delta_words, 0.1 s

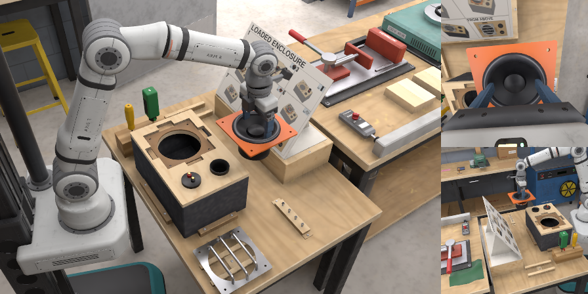R 121 827 935, 3 100 2, 56 0 -83, 88. Base. Camera 1143, 1 70 71, 100 -2 0

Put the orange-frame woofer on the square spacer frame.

R left 56 up 11 away 17 cw 1 open 14 B500500500
